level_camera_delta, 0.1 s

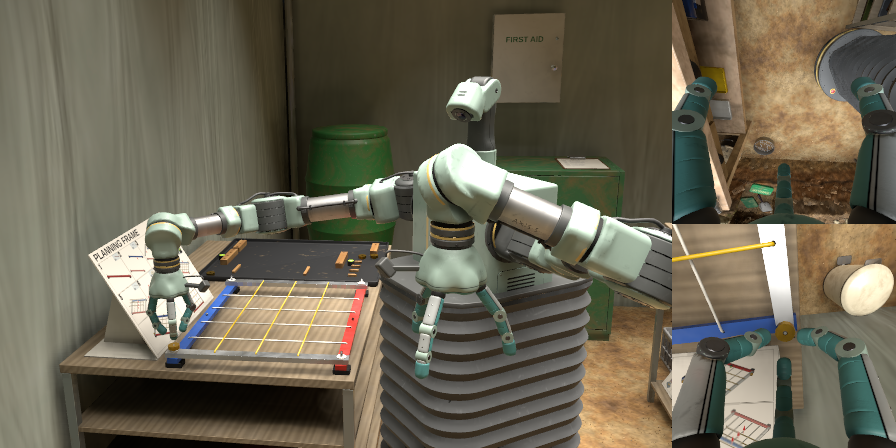R -397 651 1516, 1 100 1, -71 1 -71, 33, tips 0 -25 147, 21 12 147, -22 13 147. L 151 416 895, 0 100 0, -43 0 90, 142, tips 0 82 147, 71 -41 147, -71 -41 147. Base. Camera 743, 0 26 97, 100 2 0

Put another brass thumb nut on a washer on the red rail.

R500500499500500500501t500500500i500500500m500500500 L500501498500500500500 B494495500
